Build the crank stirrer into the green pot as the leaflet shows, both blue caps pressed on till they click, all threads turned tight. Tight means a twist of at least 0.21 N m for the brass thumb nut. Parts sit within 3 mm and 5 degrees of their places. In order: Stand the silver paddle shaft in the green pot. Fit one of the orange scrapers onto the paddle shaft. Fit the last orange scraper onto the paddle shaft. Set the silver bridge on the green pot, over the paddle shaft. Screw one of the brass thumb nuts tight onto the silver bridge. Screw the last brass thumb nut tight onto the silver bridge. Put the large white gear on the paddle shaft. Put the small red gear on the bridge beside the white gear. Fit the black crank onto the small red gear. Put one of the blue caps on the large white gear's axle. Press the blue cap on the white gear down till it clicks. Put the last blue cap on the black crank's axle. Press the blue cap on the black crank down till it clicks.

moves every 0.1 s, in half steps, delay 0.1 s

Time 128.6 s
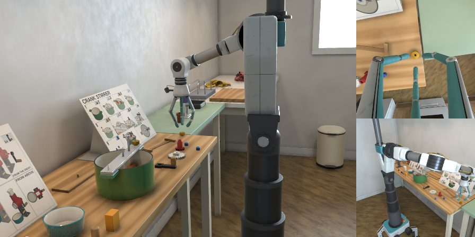C514 R499620703500600500585500552042t500473700i524514699m476514699e578514673

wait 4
R499512497
R495526496
R495544496
R497550497
R501546496
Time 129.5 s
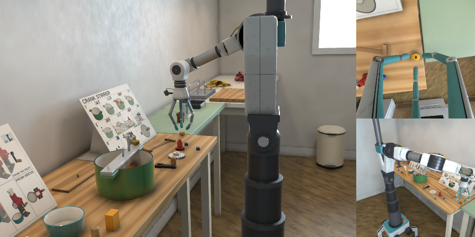C514 R499625703500600500585500552042t500473700i524514699m476514699e576515673

R501536496
hold
hold
hold
R501498496
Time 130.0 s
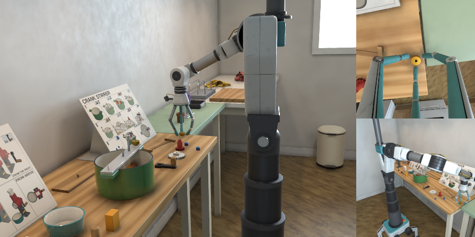C514 R499631703500600500585500552042t500473700i524514699m476514699e573517673

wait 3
Rt500506499i496498500m504497500
hold
Rt500505500i496498500m504498500
Rt500504500i496498500m504498500
Rt500504500i496498500m504498500
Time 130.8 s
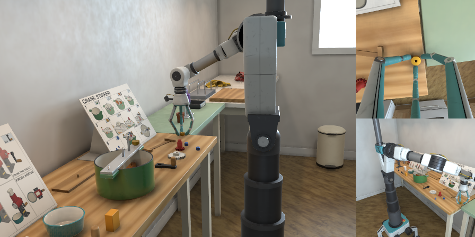C514 R498631703500600500585500552032t500479699i520512699m480511699e573517673

Rt500505500i496498500m504498500
Rt500504500i496498500m504498500
Rt500501500i499499500m501499500
Rt500506498i491495497m508495497
Rt500512495i483490493m516491493
Rt500516494i479488491m521488491
